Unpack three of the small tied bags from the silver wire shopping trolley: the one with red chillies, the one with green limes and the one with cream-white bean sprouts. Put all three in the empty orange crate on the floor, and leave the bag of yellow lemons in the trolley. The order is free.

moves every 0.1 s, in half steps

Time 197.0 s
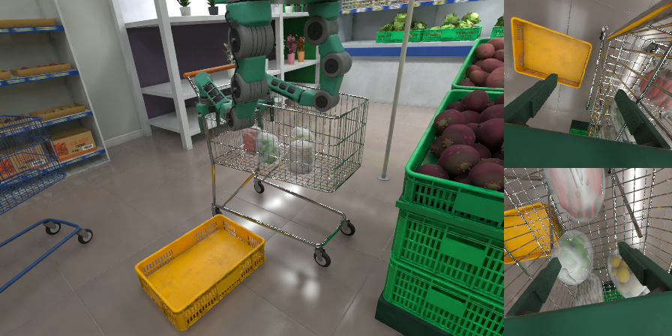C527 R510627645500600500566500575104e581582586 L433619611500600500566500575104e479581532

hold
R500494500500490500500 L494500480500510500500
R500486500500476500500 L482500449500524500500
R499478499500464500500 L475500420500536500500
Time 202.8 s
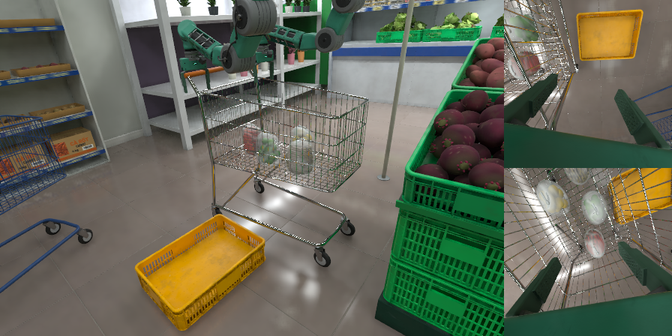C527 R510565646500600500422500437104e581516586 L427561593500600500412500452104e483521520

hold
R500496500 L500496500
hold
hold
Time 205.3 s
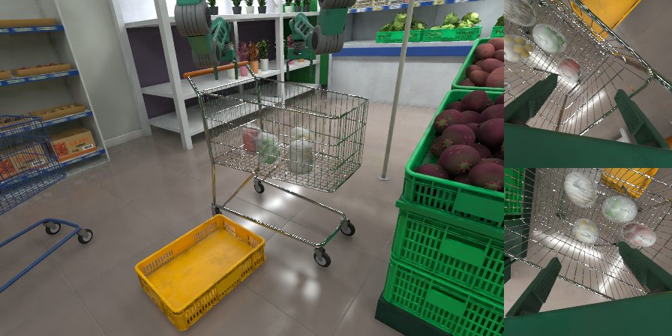C527 R556563627500600500401500511104e565514534 L461560648500600500404500528104e449519557

B506520425
B505519427
B505518432
B504517437
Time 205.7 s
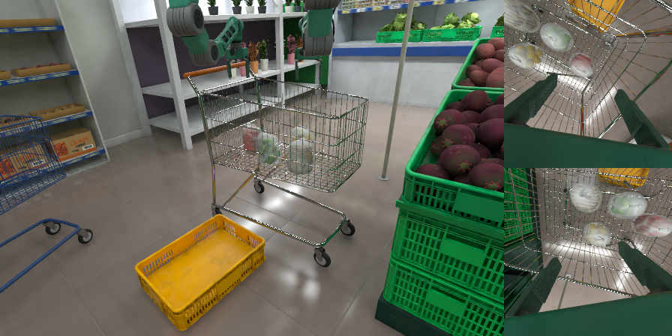C527 R566563615500600500405500532104e553514523 L477560657500600500412500548104e445519571

B504516441
B503514447
B503512455
B503510463
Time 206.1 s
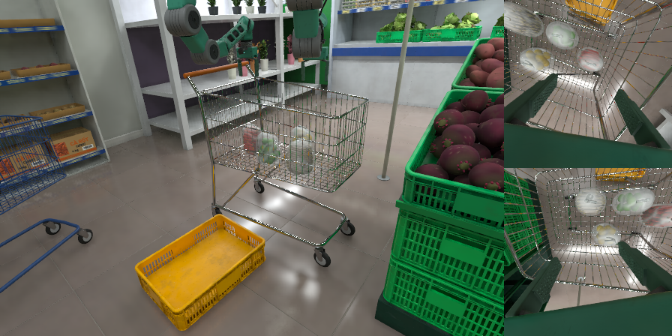C527 R571563606500600500412500547104e544514517 L490560661500600500422500562104e445519581

B502508470
B501506477
B501504485
B500502493
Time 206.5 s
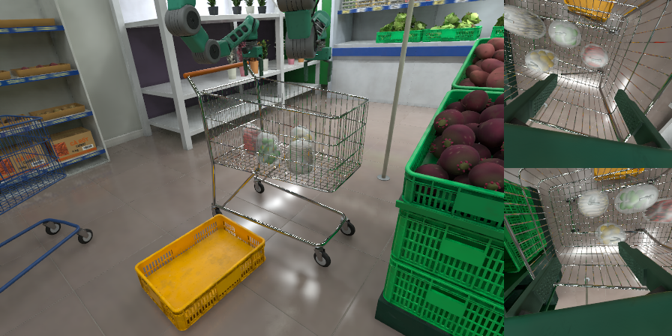C527 R573563601500600500416500554104e539514514 L496560662500600500426500568104e445519586

hold
hold
hold
hold
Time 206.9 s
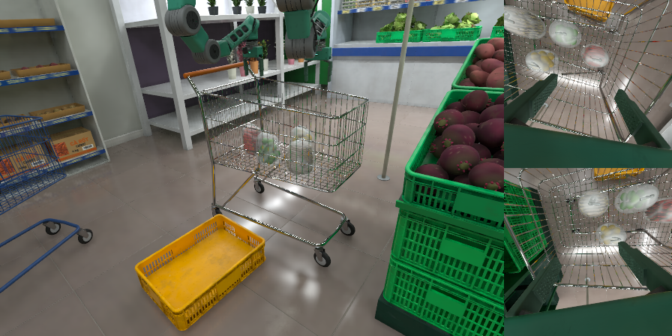C527 R573563601500600500416500554104e539514514 L496560662500600500427500568104e445519586

R501508501500492494500 L503504503504508504500
R504516504501484487500 L509508506510516510500
R507524507501476482500 L513512510516524515500
R509528508502470477500 L516512512522528518500
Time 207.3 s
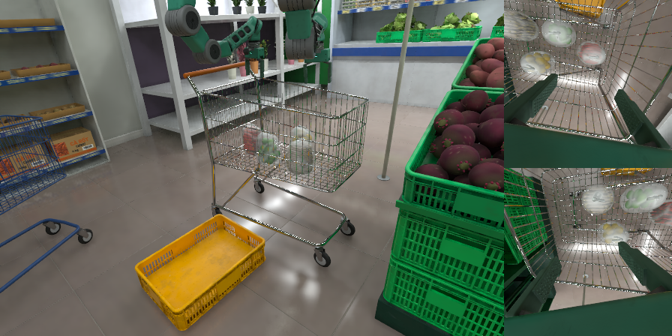C527 R573566602507600500411506546104e539515513 L498561664495600506433492574104e446520586

R510530510502468475500 L517514514523530519500
R509530511502468475500 L517514514523530519500
R509528511502468475500 L517514514522530518500
R509528514502468475500 L519512515523530519500
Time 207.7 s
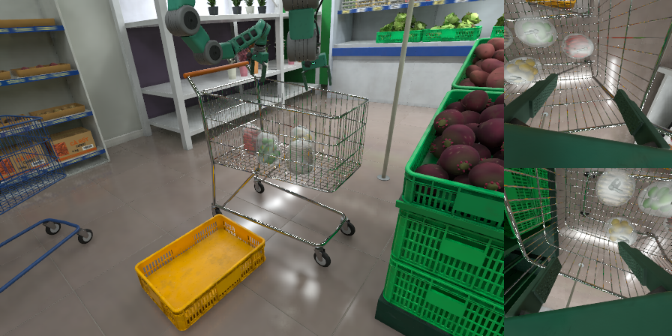C527 R575572604524597505406522525104e539516509 L501564666485596523452472583104e447521584

R507528513502468475500 L520514514523530519500
R504528513504468476500 L520516514522530518500
R504526513504468476500 L520516514523532517500
R503526514504468476500 L520518511523532517500
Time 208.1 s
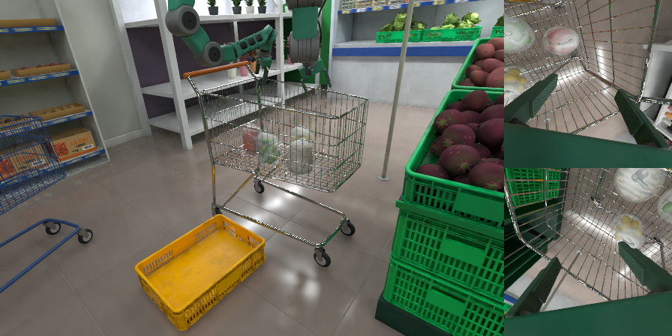C527 R576577607538592514407538505104e540517504 L505567669479589541475454585104e447522581

R502528516502468475500 L519520510523530519500
R502526516502468475500 L520520511523530519500
R502524516502468475500 L520518511522532518500
R499524516504468476500 L520518511522532518500
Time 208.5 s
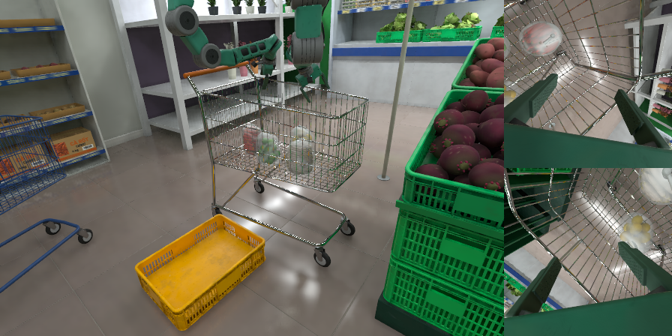C527 R577583610549584524417553486104e541517501 L509571672479578559500440580104e446524578

R499524518504468476500 L517518511523532517500
R499522518504468476500 L517518511523532517500
R499520521502468475500 L516516512523532517500
R499518521502468475500 L517514514521532515500
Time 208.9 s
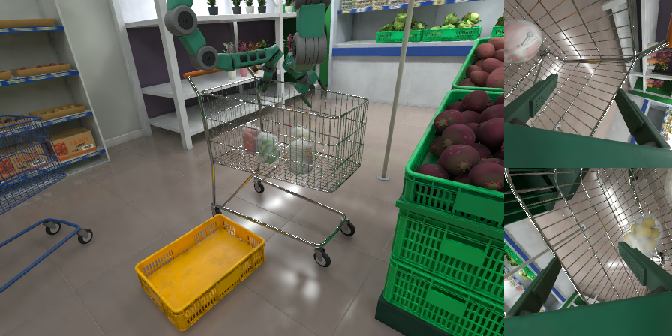C527 R577587613556574538432567470104e543518498 L512574674485566574524430567104e443525576

R500514523504468476500 L516512515521532515500
R500512523504468476500 L514508517523532517500
R500510525504468476500 L513508515523532517500
R499508527505466474500 L514506517521534515500
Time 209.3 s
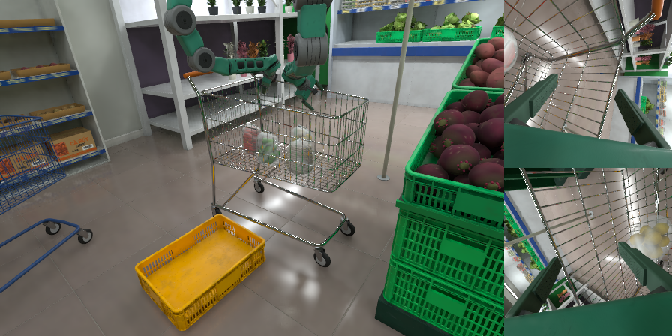C527 R577590618558563552452577459104e543518496 L516576677496552585546425548104e440526573

R498506528504466476500 L513504515521534515500
R496506527504466476500 L514502514520534517500
R496504527502468477500 L516504512517534517500
R495508526502468477500 L516502512517536517500
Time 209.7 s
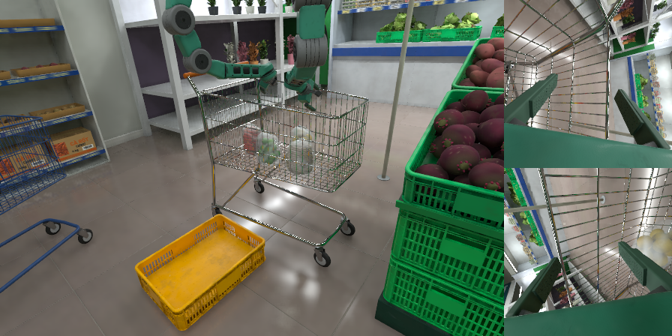C527 R576591624554553566476584452104e542519496 L519577680511541591563427526104e436527571

R491504527501466479500 L516502510517536517500
R491506524498466479500 L517502508516536518500
R489506523497466477500 L519504507516534518500
R489506523498466479500 L519502507516534518500
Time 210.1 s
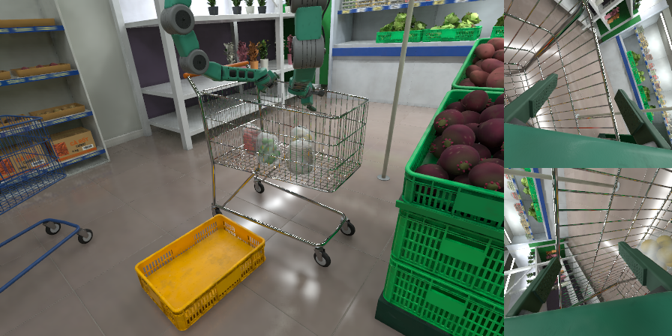C527 R575592629545546577501586449104e540520496 L522578682529533590575434501104e433527569

R488506519497466480500 L519500507513534518500
R486506514495466479500 L518498504513536518500
R485508513495466479500 L517498503516536518500
R485508510495466479500 L516498501516534518500
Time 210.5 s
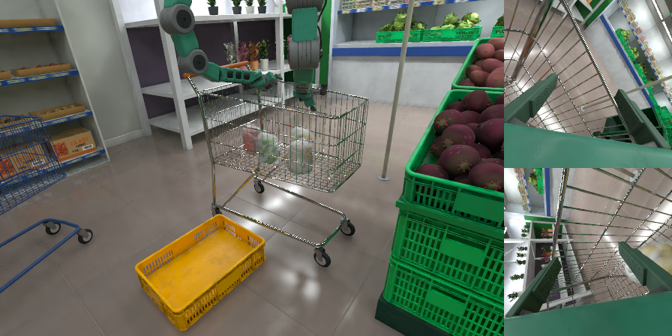C527 R572594632532542585525583450104e538521497 L526577683546529584580445476104e432527568

R485508507494464480500 L516496501517534520500
R483508503493464479500 L516492498519534518500
R480510500494466477500 L514494494519534518500
R477514498494466477500 L513498490517534517500
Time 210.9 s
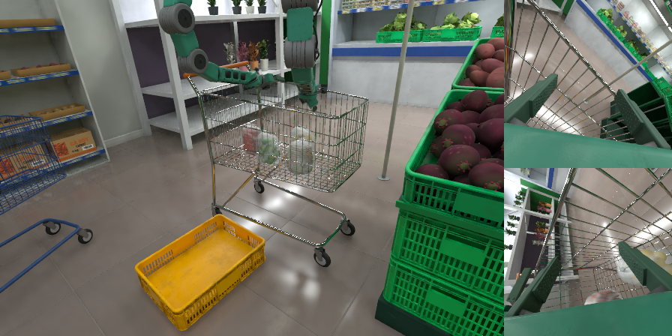C527 R568596633517542589549575455104e535520499 L529577682561526575577460451104e432527568

R474514492493466479500 L511502486516534518500
R473516488490464479500 L511508483514534520500
R470520482490464479500 L509516476513534521500
R467522482490464479500 L507522473512532522500
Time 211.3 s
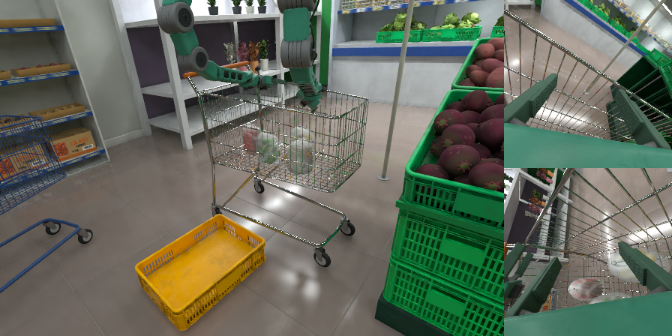C527 R563599631502546589569564466104e533520500 L531578679573528562568476430104e433525568

R464524479488466480500 L505526469512532522500
R463522481488466480500 L504534465509532525500
R463522478488464480500 L499538463508532527500
R461524479488464480500 L495540462505532527500
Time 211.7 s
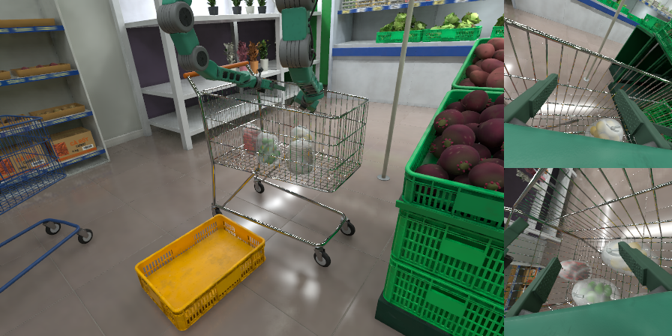C527 R556603627488553584584551480104e532519500 L532584672580538547553492416104e433524569

R461524479487466482500e501502501 L492542459505532527500e504488507
R461524479487466482500e506494506 L491544458503532528500e503492506
R463520481487466482500 L488544458505530530500
R464522482487466482500 L487544459503530531500
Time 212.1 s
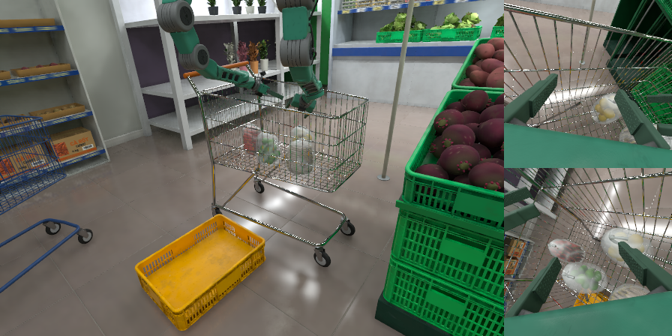C527 R548608623477563574592538497104e533518501 L530593664580552531534503406104e434523570

R464522485486466480500 L482544458503530531500
R466522486486468480500 L479544458503530531500
R467522488486468480500 L478544459505530530500
R469524486486468480500 L474542461505530530500
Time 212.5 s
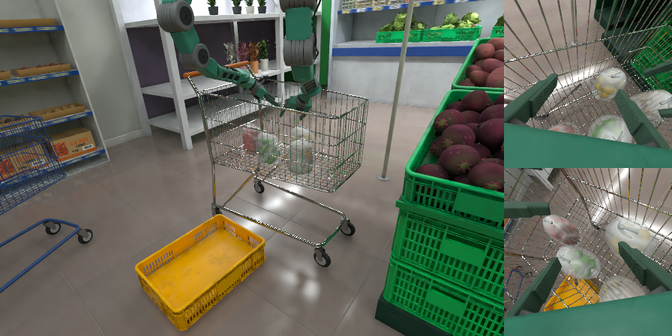C527 R541612620470573562595526515104e536519503 L526601656572567517513511401104e434522571

R470522491486468480500 L471542461503530531500
R472524492486468480500 L468540464503530531500
R472524495486470480500 L467540465503530528500
R470526491484470479500 L463538467503532528500
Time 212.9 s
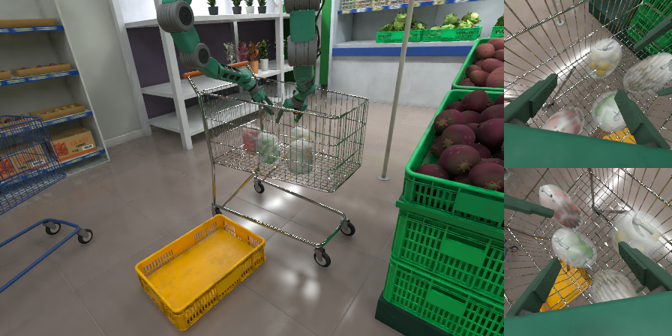C527 R535617618469582547593515534104e539519507 L520610648559580505489514402104e435522571

R470524493484468479500 L461540465503532528500
R472528492484468479500 L460538467503532528500
R472526495486468480500 L458540465500532528500
R469528492486468480500 L456538468500532528500
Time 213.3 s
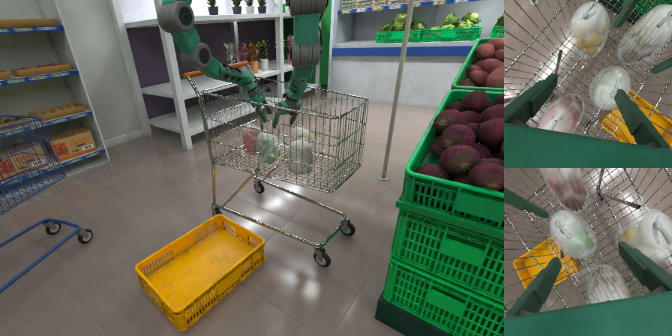C527 R529622617473591532585506553104e542520513 L512617641543590496465512407104e436522573

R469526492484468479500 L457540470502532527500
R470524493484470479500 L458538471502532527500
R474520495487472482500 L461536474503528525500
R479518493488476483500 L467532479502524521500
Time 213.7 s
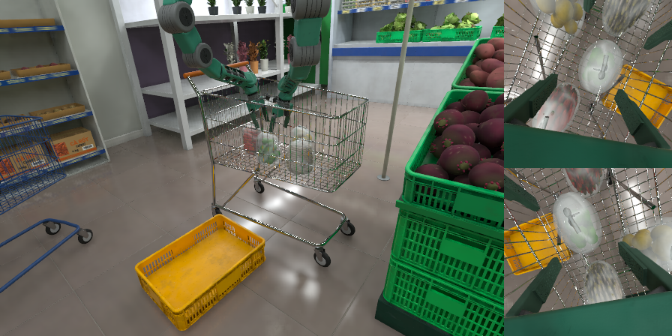C527 R524627615481597518572501569104e543521521 L503625636524596490445505417104e437522574

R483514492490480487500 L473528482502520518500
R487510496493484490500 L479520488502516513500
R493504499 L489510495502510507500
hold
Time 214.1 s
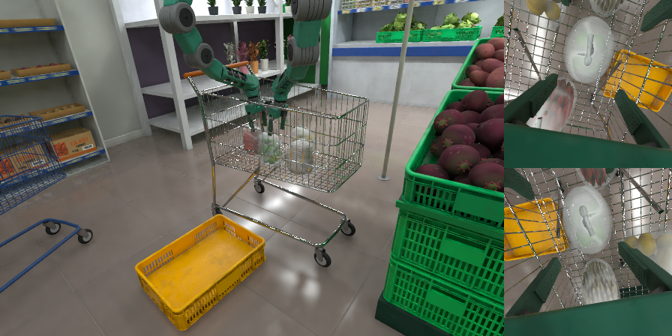C527 R521629614487598511564500577104e542522525 L499629633514598489435500424104e438522575

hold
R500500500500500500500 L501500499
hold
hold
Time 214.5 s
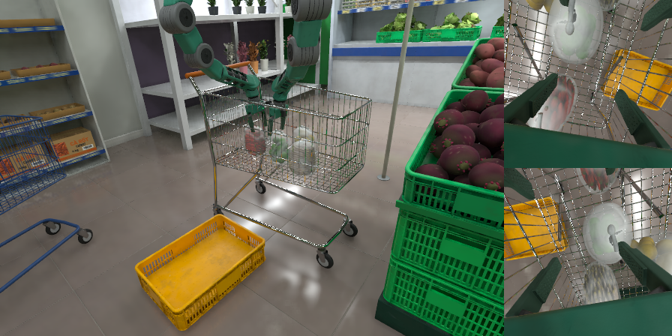C527 R521629614487598511564500577104e542522525 L499629633514598489435500424104e438522575

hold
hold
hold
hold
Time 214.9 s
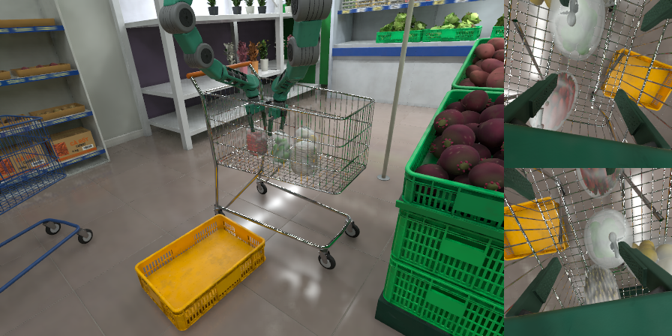C527 R521630614487598511564500577104e542522525 L499629633514598489435500424104e438522575

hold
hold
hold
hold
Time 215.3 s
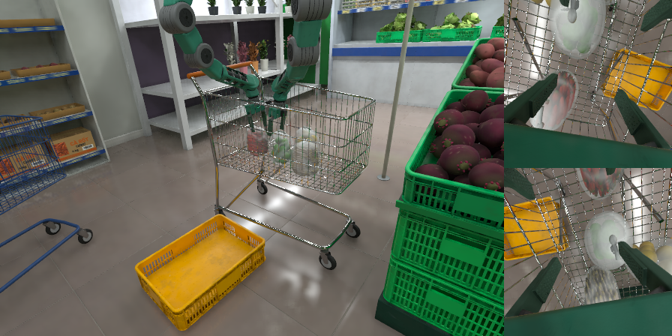C527 R521630614487598511564500577104e542522525 L499629633514598489435500424104e438522575

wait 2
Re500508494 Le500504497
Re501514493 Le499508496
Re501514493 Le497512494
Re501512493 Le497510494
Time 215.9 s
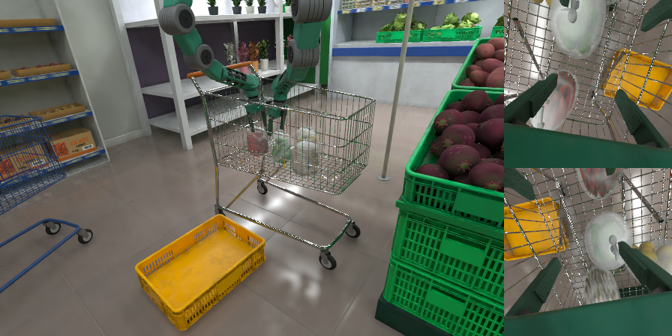C527 R521630614487598511564500577104e542524524 L499629633514598489435500424104e438524575

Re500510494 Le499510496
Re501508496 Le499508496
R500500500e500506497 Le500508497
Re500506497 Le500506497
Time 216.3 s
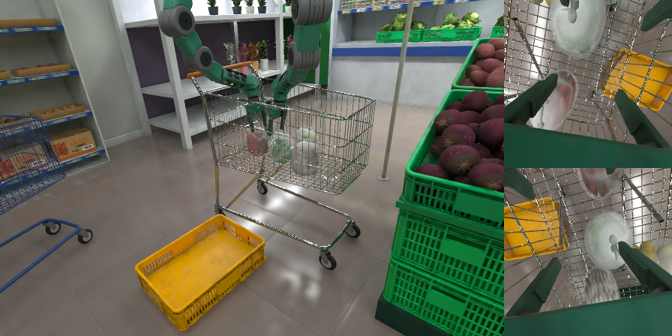C527 R521630614487598511564500577104e542525523 L499629633514598489435500424104e437525574

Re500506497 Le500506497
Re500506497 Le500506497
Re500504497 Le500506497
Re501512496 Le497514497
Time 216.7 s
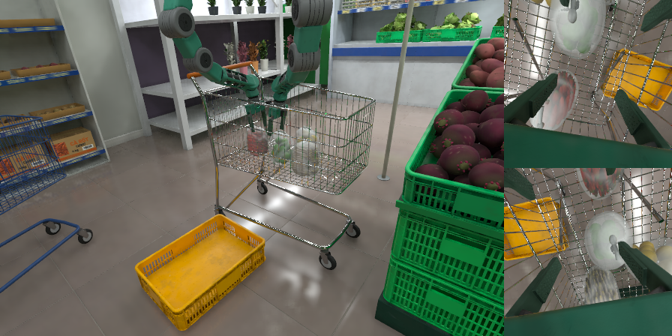C527 R521629614487598511564500577104e542526523 L499629633514598489435500424104e437527573

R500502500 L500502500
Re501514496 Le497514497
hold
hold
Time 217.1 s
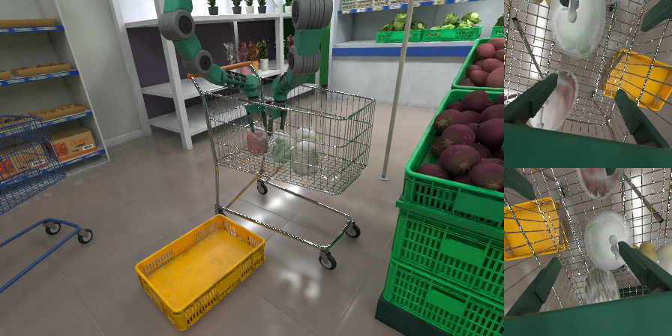C527 R521630614487598511564500577104e543529522 L499630633514598489435500424104e436529573

hold
hold
R531496497497504497500 L533496501499504499500
R564494492496508496500 L568496502496508496500
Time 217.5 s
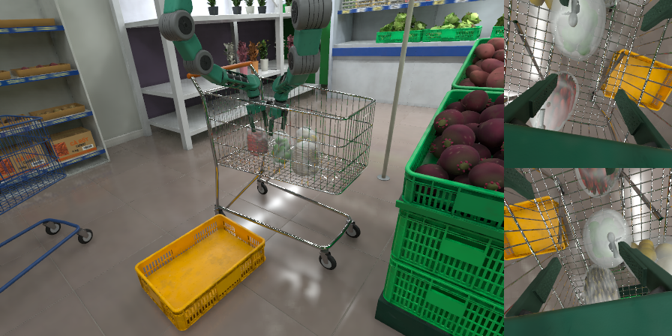C527 R524629614488599510566500576104e543529522 L503629633514598488434500425104e437529574

R585500490494512494500 L591502504494510494500
R580514492496512493500 L586518503494510494500
R556540491494512492500 L561544500494512494500
R537564494494510494500 L540568499494510494500
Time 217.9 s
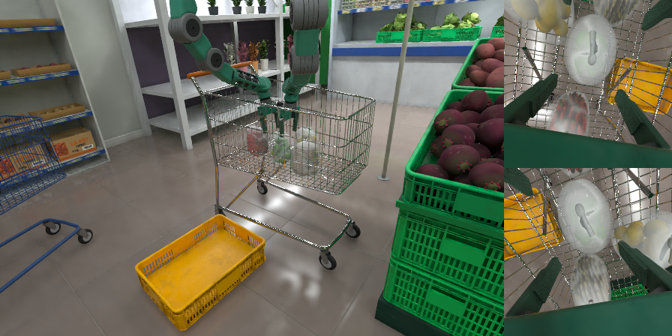C527 R538634612493599507571500570104e542529522 L518635633516597482428499430104e448528584

R518578498496508496500 L518582498496506496500
R508580500 L508584500
R503574497 L500576500
R503566497 L499566501
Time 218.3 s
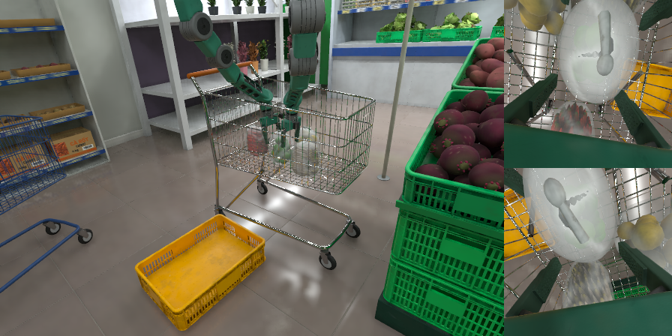C527 R540649612494600506573500568104e542531530 L520651633517597481427499431104e458526594

R501548501 L501548501
R496530507 L503530497
R490514510 L508514491
R487506510 L508508486
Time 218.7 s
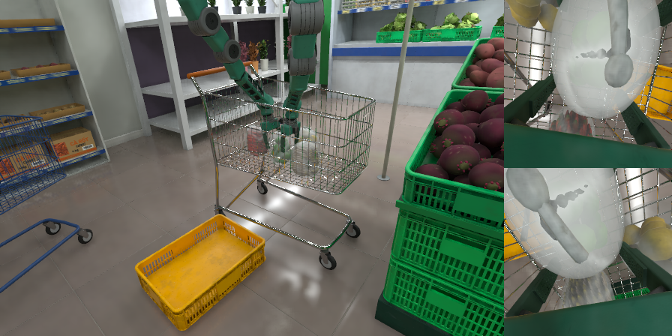C527 R539655613494600506573500568104e542531536 L521656632518597481427500431104e467522602

R486502512 L513502487
R486498514500500500460 L513500487500500500460
R486500512501498501460 L511500486500500500460e501506490
R485500513500498503460 L514500483499500499490e500506489
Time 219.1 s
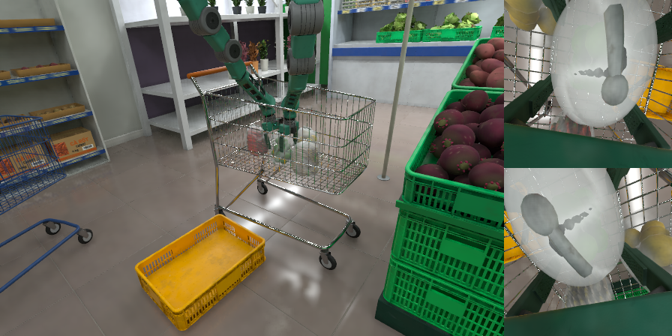C527 R537655615496600506574499568104e542531538 L522656631516597482427499431104e468521602

R485500513 L514500483497500497490
L510500487497500497490
L507500490497500497490
R489502506506498506490 L504500490499502496490
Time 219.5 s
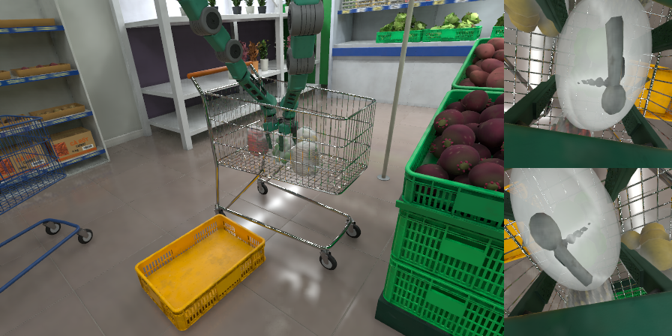C527 R537655616496600505574500568096e542531540 L523656630516597482427499431095e469522601

R489502506504498504490 L503500491499502496490
R490502504504498504490 L503500491497500497490
R490502504501498504490 L503500491497500497490
R492502503501498504490 L503500491497500497490
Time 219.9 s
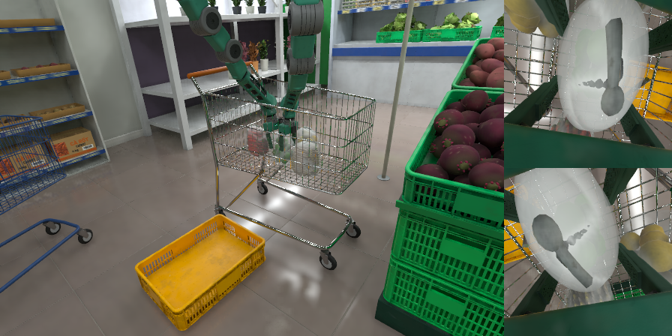C527 R537655616496600505573500568092e542531540 L524656630516597482428499431091e469522601

R492502503503500503490 L500500492497502497490
R492502500503500503500 L500500492497502497490
L500500492
hold
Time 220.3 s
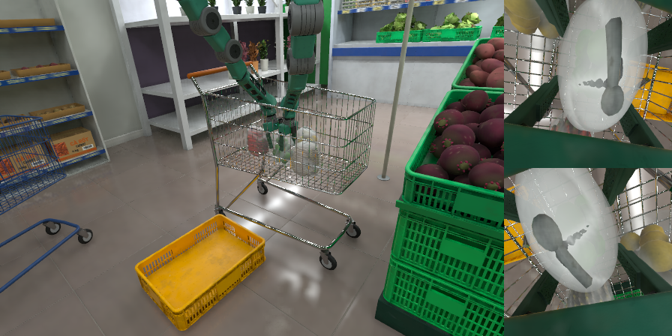C527 R537655616495600506573499568090e542531540 L524656630517597482427500431089e469522601

L500500492499500499500
R493502502500498503490
hold
hold
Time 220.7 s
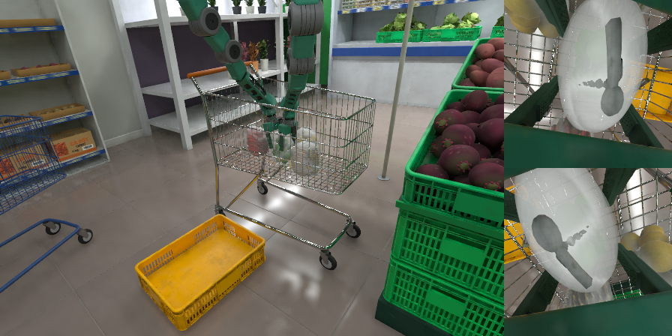C527 R537655616495600506573499568090e542531540 L524656630517597482428500431089e468522600

R492500503 L503500491
R486496509 L508494486
R480490514 L514486480
R478472517 L515468479
R482448524 L518444487
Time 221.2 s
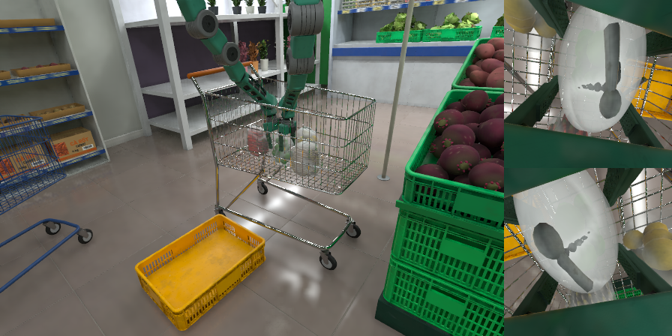C527 R536655614497600502573500568090e542531540 L523655627514598483427498431089e465525596

R484414534 L520416497
R485392536 L518398501e431520445
R482380530e502492469 L513388498e438512449
R481374526 L510384496
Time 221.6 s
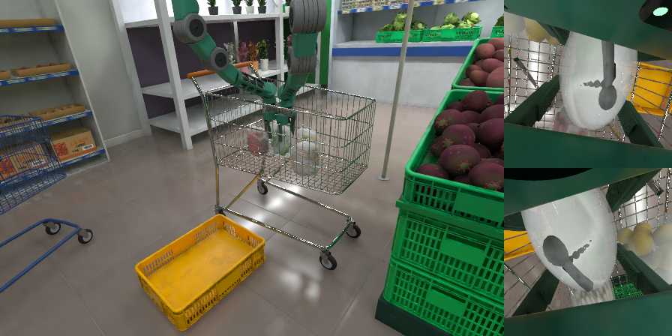C527 R534638615497600503573501568089e542529531 L523638627515597483427499432090e452528585

R482370524 L507380498
R483370523 L507378498
R483370520507500504460 L503378497
R483372517504500504490 L501378499
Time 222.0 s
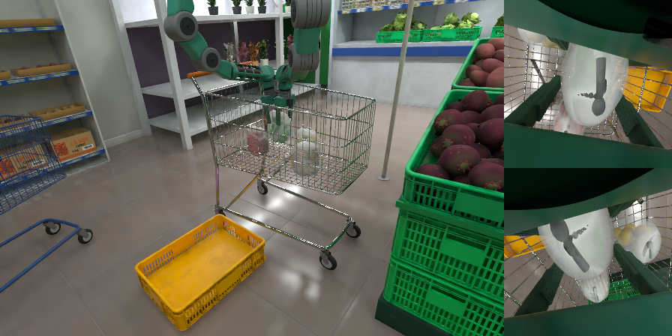C527 R532615616496600504573500569084e542526523 L522616627516597483427499431089e444527579

R482374516504498504460 L499376499496498496500
R485374516504498504490 L497374500496496496500
R485374513503496503460 L494378500500494497460
R486378509501494501460 L492380500500494500460
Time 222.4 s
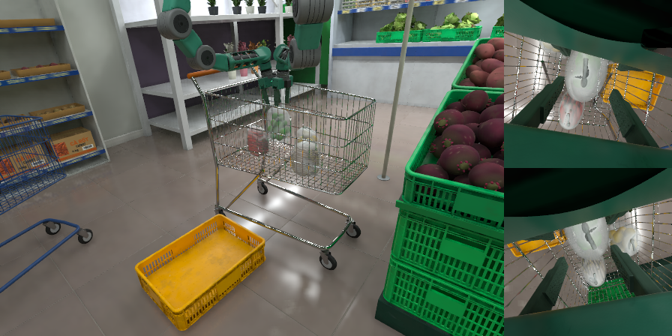C527 R530591618494600507572499570074e543522520 L521592627519596481429500430080e440524575

R489420503500494500460 L491422497500496503460
R493462502499496499460 L496466499501498504460
R497492500497498500460 L501494499500498503460
R497496500497500500460 L501500499500500503460
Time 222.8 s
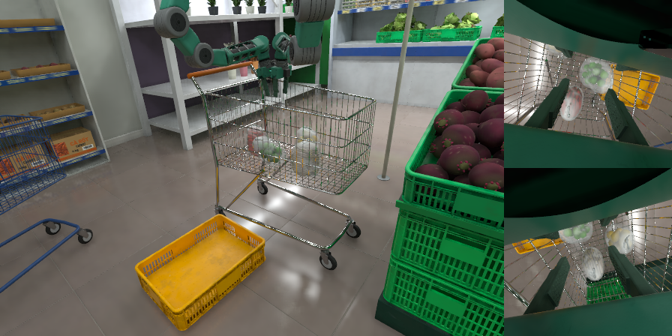C527 R529582618493600507570500572065e543520520 L520582627519596481430500428058e439522574

R499496501499500499460 L501500499501500501460
R499498501500500497460 L500500500503500503460
R499498501500498497460 L500500500503500503460
R499498501499498499462
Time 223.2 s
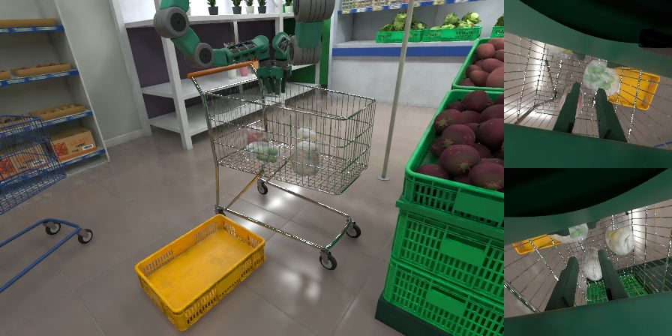C527 R529582618493600507570500571029e543520520 L520582627519596481430500428022e439522574

L501500499
hold
R500500500500500500500 L500500500500500500500
hold
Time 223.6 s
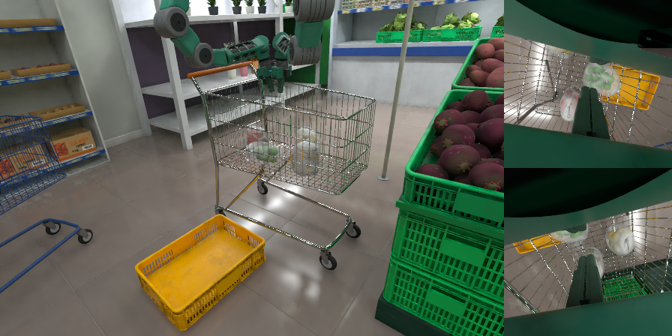C527 R528582618493599507570500572000e543520520 L520582627520596481430500428000e439522574

hold
hold
hold
B501499498
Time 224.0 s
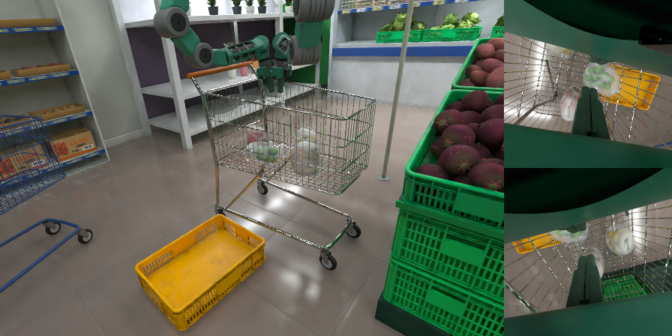C527 R529582618493600507570500572000e543520520 L520582627519596481430500428000e439522574

B504492487
B508482470
B512473455
B514469450
